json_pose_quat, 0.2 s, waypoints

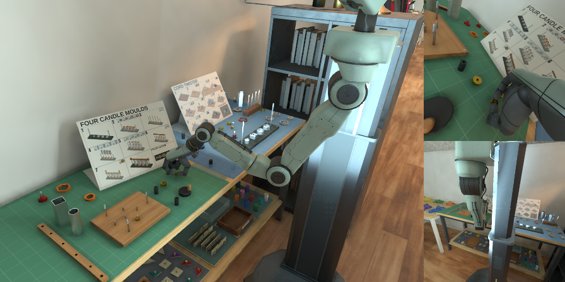R 270 -589 14, 0 -1 -100, 32 -95 1, 3, tips 22 40 128, 25 71 130, 8 52 79, -13 50 71. Base. Camera 1165 164 821, -74 -47 -47, -55 83 3
{"arm": {"position": [0.270, -0.589, 0.014], "rotation": [0.004, 0.987, 0.162, -0.001], "gripper": 0.003, "thumb": [0.022, 0.040, 0.128], "index": [0.025, 0.071, 0.130], "middle": [0.008, 0.052, 0.079], "ring": [-0.013, 0.050, 0.071]}, "base": [0.000, 0.000, 0.000]}

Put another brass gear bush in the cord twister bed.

{"arm": {"position": [0.292, -0.594, 0.038], "rotation": [0.001, 0.989, 0.149, -0.004], "gripper": 0.000, "thumb": [0.023, 0.046, 0.126], "index": [0.026, 0.065, 0.127], "middle": [0.008, 0.053, 0.076], "ring": [-0.013, 0.051, 0.068]}}
